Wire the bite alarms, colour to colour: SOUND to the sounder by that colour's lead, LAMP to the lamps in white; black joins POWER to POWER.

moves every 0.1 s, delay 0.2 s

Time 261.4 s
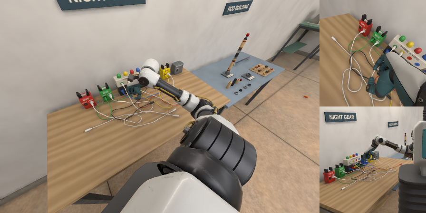C550 R464615361492596472421511561011t517529606i517566608m506543574r490540566l478539559e553597324 E449549

B484474545
B482471551
B481468558
B480465562
B479463564
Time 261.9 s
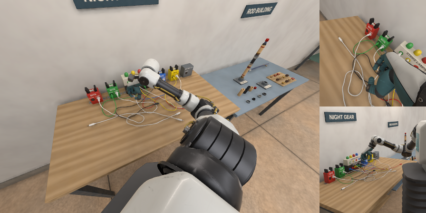C550 R464615362492596472421511561011t517529606i517566608m506543574r490540566l478539559e552597324 E449549

B478461567
B478461569
B478461568
B478462566
B479464564
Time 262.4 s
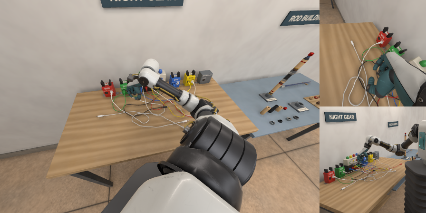C550 R463615361492596472421511561011t517529606i517566608m506543574r490540566l478539559e552597324 E449549

B480466560
B482469555
B484472549
B486476543
B488481534
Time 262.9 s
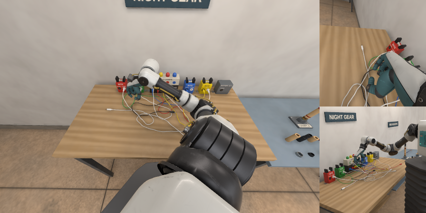C550 R463615361492596472421511561011t517529606i517566608m506543574r490540566l478539559e551597324 E449549

B491486526
B493490518
B497495509
hold
hold
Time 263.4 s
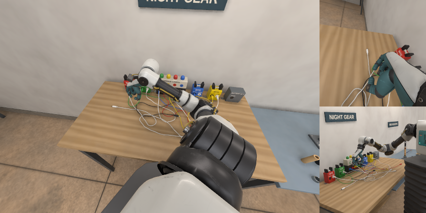C550 R463615361492596472421511561011t517529606i517566608m506543574r490540566l478539559e550597323 E449549

hold
hold
hold
R507501500499496500500
R514505501498490499500
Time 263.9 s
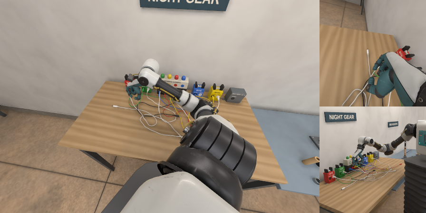C550 R463615361492596472421511561011t517529606i517566608m506543574r490540566l478539559e552597324 E449549

R523509500498480497500
R529512499499471496500
R531513497500465496500
R531513496501463498500
R531512495501462500500
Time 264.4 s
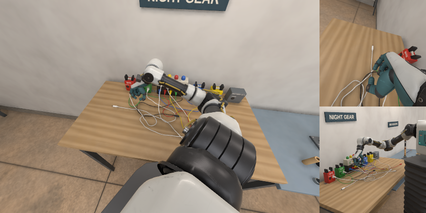C550 R471618361502595469410515541011t517529606i517566608m506543574r490540566l478539559e560587327 E449549

R532511494502462501500
R532511494501462502500
R533511494501462503500
R534511494500462504500
R535511494501462505500
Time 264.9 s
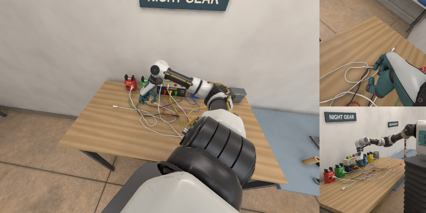C550 R487625360520596479403516482011t517529606i517566608m506543574r490540566l478539559e564579328 E449549

R535511494500463505500
R536512494499463505500
R538513495498462505500
R540515495497462505500
R541518496496466505500
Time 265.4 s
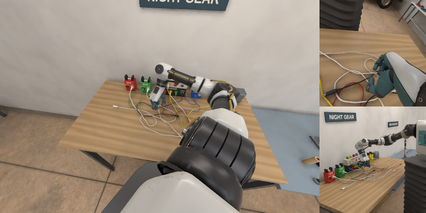C550 R504631358521597491430509429011t517529606i517566608m506543574r490540566l478539559e566576328 E449549

R541521497496470504500
R533521498497480502500
R523517498499489501500
R511510498
hold
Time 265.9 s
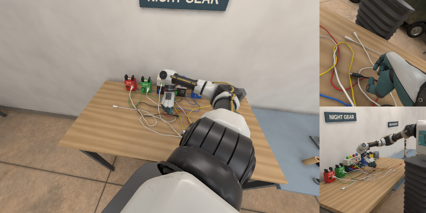C550 R523640357516599496475500403011t517529606i517566608m506543574r490540566l478539559e568577326 E449549

R500499499500500499500
hold
hold
hold
R502501498500498500500
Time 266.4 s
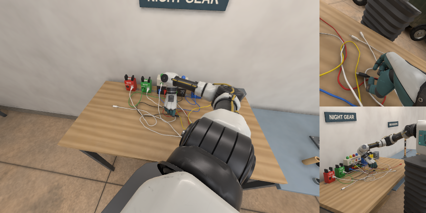C550 R526643357517598496478500402011t517529606i517566608m506543574r490540566l478539559e569578325 E449549

R505503496500497500500
R508509496501497500500
R509513497502499500500
R507515498503500499500
R504514498
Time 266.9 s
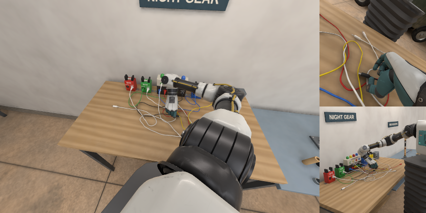C550 R528646356517599497481501402011t517529606i517566608m506543574r490540566l478539559e570578325 E449549

R501511498502500499500
R500509499501500500500
R499505499
hold
hold
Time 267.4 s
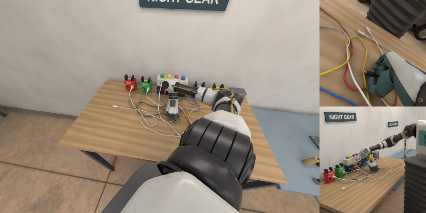C550 R529652356518598500481503402011t517529606i517566608m506543574r490540566l478539559e570581323 E449549

Rt500505500i501495500
hold
Ri501495500
Ri500495500
Ri500495500
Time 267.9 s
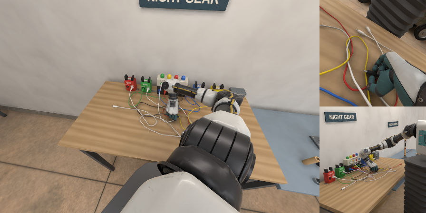C550 R529653356518598500481503402005t517533606i518562608m506543574r490540566l478539559e570582322 E449549

Rt500502500i500494500
Rt500500499i500497498
R500499500t501506497i502493496m500500498r500500498l501501498
Rt501511494i502489493m500500497r500500497
Rt501512494i502488493m500500497r500500497l501501497
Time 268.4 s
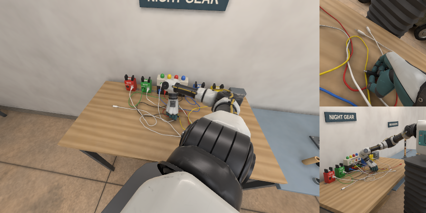C550 R529653356518598500481504402002t517533606i518557608m506543574r490540566l478539559e570582322 E449549

Ri502489494m500500497r500500497
Rm500500497r500500497l500500498
Rt502511495m500500497r500500497l500500498
Ri498489494m500500497r500500497l500500498
hold
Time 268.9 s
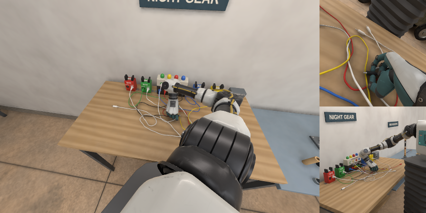C550 R529653356518598500481503402000t516535606i523556608m507543569r490540561l479540555e570583322 E449549

Rt502511494m500500497r500501497l500501498
hold
hold
Rt503510495i496490494
Rt502505497i495498497m500500504r500500503l501499502
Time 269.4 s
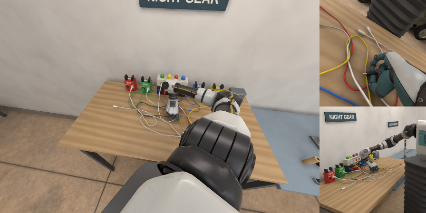C550 R529653356518598500481503402000t516535606i525555608m507543564r490541557l478541552e570583322 E449549

Rt502498501i493505500m500500508r500499504l501499506
Rt502495502i494508500m500500509r500499508l500499504
Rt501495502i497506500
Rt500496500r500501503l500500502
Ri499501500r500500501
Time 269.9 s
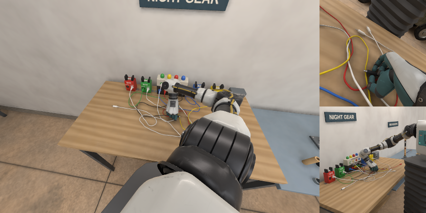C550 R529653356518598500481504402005t518532607i518561608m507543573r490540564l479540557e570583322 E449549

Rt500500499
Rt500501500i500499500l500500501
R501498499
Rt500501500
hold
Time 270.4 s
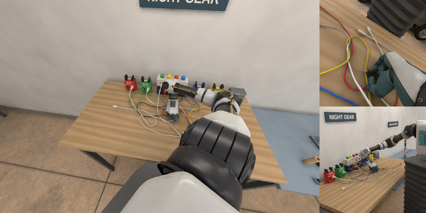C550 R529653356518598500481503402008t518530607i518563608m507543574r490540566l478540559e570583322 E449549

hold
Rt500505500i501495500
hold
Ri501495500
Rt500498500i500499500
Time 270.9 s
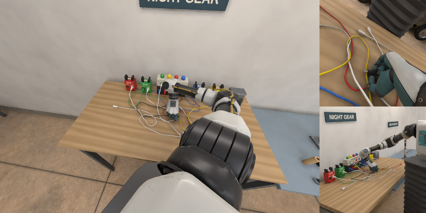C550 R530653356518598500481503402004t518533607i518560608m507543574r490540566l478540559e570582322 E449549

Rt500502497i500495497m500500499r500500499l501500499
Rt501508495i502491495m500500497r500500497l501500498
Rt501512494i502489494l501500497
Rt501510495m500500497r500500497
Rt501511495i502490494m500500497r500500497l500500498
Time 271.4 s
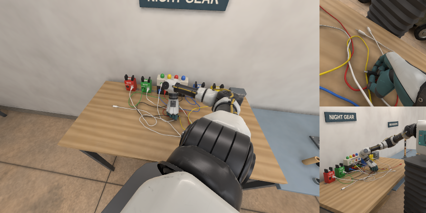C550 R530653356518598500481504402000t518535605i519557607m507543572r490540564l479540558e570582322 E449549

Ri502490495m500500497r500500497l500500498
Rm500500497r500500497l500500498
Ri500489495m500500497r500500497l500501498
hold
Rt501511494i502489494m500500497r499501498l500501498
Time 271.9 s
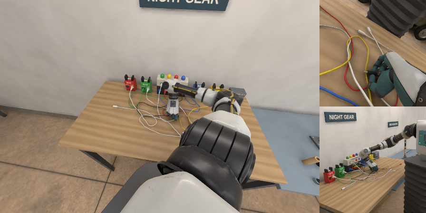C550 R530653356518598500481503402000t517535606i519557607m507543567r491540560l479540554e570582322 E449549

R499495499499501499500
R498488499498503497500
R495479498497507494500t501512494i502488493m500501499r500501499l500501499
R491472496496511491500
R489472494495511492500
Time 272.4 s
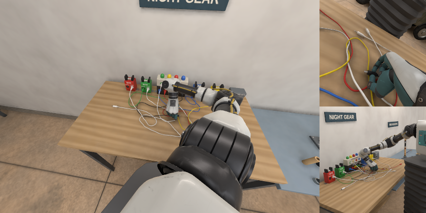C550 R530650356520598498479502402000t517535606i519556608m507543564r490541557l478541552e570582323 E449549

R491477494t503512494i496490494m500501499r500502499
R495484496
hold
hold
hold
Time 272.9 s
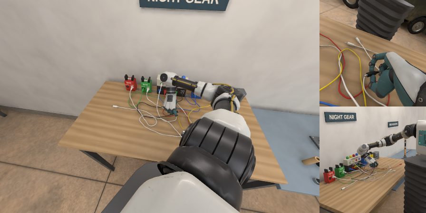C550 R526640354527596491468500405000t515536606i526554607m507545563r490543556l478542551e569578325 E449549

hold
R499498499 B498498498
Rt505512494 B493495495
B487492491
B482488487
B478485483
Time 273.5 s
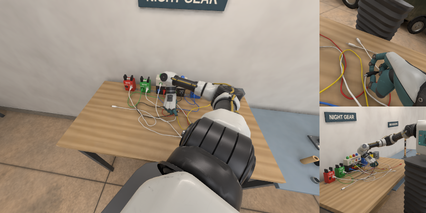C550 R527640354528596490468500405000t516536606i526554607m507545563r490543556l478542551e569578326 E449549

B474482480
B470480478
Rt506512493i495490493 B466478475
B463476473
B462475472
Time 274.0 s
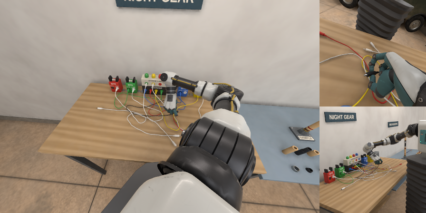C550 R527640354527596490468500405000t516536606i526554608m507545563r490543556l478542551e566577326 E449549

Ri502490494 B461475471
B461475471
Rt500512493 B461474471
B462474472
B464476473
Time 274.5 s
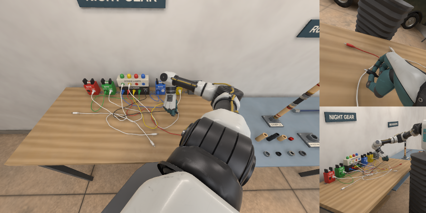C550 R526640354527596490468500405000t521535606i519556608m507545563r490543556l478542551e565578326 E449549

B466478475
Rt499512494i502489494 B469480477
B473483480
B478486484
R498499499500500499500 B482488487
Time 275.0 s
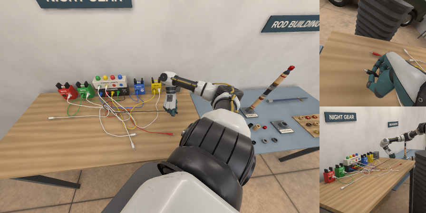C550 R526640354527596491468500405000t519535606i518556608m507545563r490543556l478542551e566577326 E449549

B487491490
B493494494
Rt500511494i502488492
R498498500
hold
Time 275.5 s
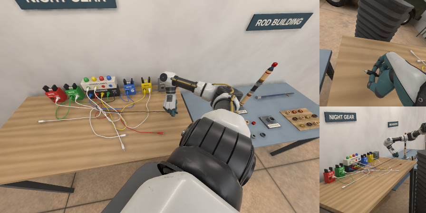C550 R526640354527596491468500405000t518535606i519556608m507545563r490543556l478542551e567578326 E449549

Ri497490494
hold
hold
hold
hold
